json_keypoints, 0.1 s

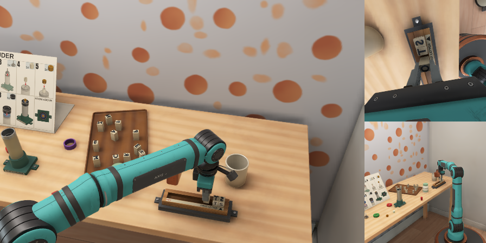R 167 -613 83, 0 0 -100, -78 62 0, 22. Camera -550 -185 1118, 69 -33 -65, -44 -90 -1
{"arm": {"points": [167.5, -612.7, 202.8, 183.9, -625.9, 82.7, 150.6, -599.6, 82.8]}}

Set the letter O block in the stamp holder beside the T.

{"arm": {"points": [165.9, -614.2, 199.3, 173.7, -620.5, 79.3, 157.7, -607.9, 79.4]}}
